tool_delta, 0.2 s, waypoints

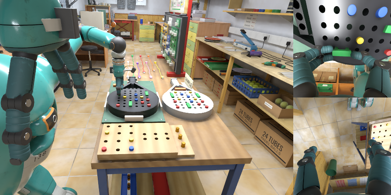R -123 136 221, 0 100 0, 4 0 100, 126, tips 0 -75 146, 12 74 147, -12 74 147. L -123 392 850, 0 100 1, 9 1 -100, 38, tips 0 28 129, 12 -28 130, -12 -27 130. Base. Camera 445, 2 44 90, 100 -4 0

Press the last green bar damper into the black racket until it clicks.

R500500500 L500500504500500500485t500495498i500504498m500504498 B500500500
